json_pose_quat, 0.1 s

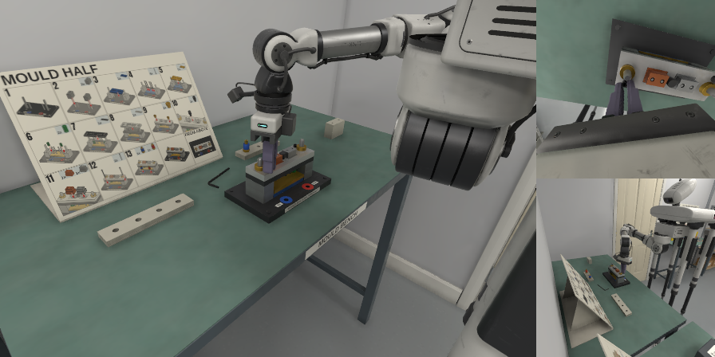R 548 -21 103, 0 1 -100, 47 -88 -1, 8. Base. Camera 137 403 418, 60 -62 -51, -70 -71 4
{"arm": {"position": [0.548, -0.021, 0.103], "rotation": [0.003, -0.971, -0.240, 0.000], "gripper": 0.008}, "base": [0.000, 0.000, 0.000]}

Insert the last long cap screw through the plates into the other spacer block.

{"arm": {"position": [0.548, -0.020, 0.101], "rotation": [0.003, -0.989, -0.149, 0.000], "gripper": 0.000}}
